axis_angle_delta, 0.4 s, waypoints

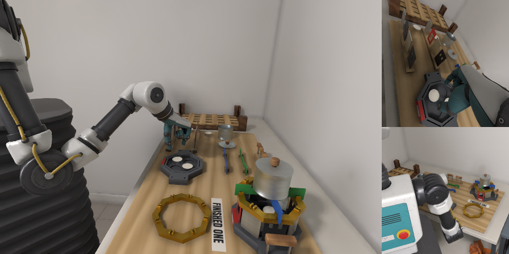R 422 -278 92, 0 1 -100, 100 -4 0, 28, tips 15 17 124, 15 76 125, 7 43 70, -10 40 61, -22 40 55. Base. Camera 38 -776 391, 63 70 -35, 74 -67 1

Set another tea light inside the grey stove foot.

position: 0.0 0.1 3.6; rotation: 0.27 0.96 0.05 0.1; gripper: 2.7; thumb: 0.0 0.0 0.0; index: 0.0 0.0 0.0; middle: 0.0 0.1 0.4; ring: 0.0 0.1 0.3; little: 0.0 0.0 0.2
base: 0.0 0.0 0.0
